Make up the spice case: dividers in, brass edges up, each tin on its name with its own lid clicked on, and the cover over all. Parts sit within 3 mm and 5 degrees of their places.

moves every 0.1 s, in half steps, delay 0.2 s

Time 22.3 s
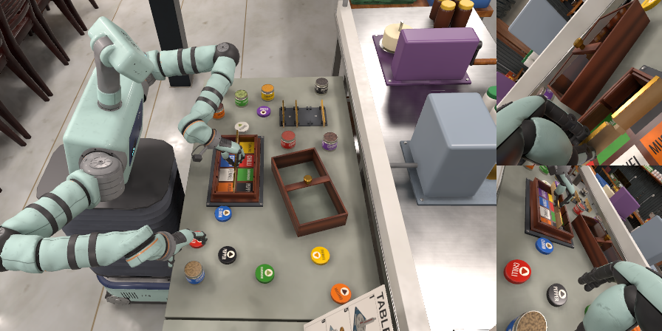C550 R448732370500600500573500568080t513490603i520589604m506590605e359684350 L476756463511599502401511496000t513468604i521457606m506456605e471697530

L496502501
L497504503496500499500
L499504503496500499500
hold
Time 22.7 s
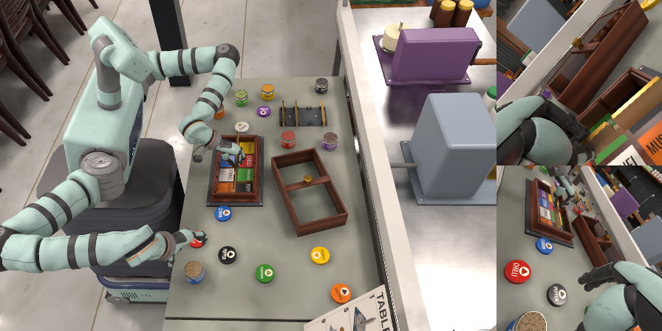C550 R448732370500600500573500568080t513490603i520589604m506590605e359684350 L476757462511599500401511496000t513468604i521457606m506456605e471699531

hold
hold
L496502501
L497508503
L499514503
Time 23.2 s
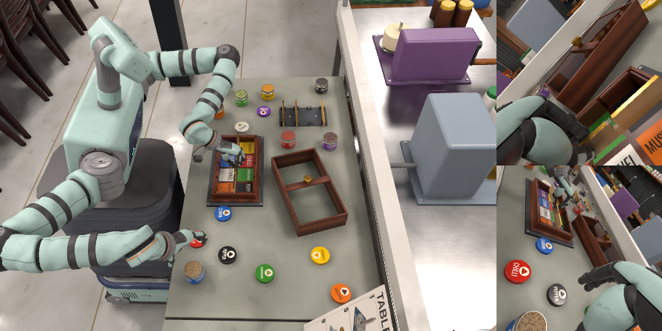C550 R447732370500600500573500568080t513490603i520589604m506590605e359684350 L476758462511599498401511495000t513468604i521457606m506456605e471700531

L499516503
L497512503
L496506501
L498502501
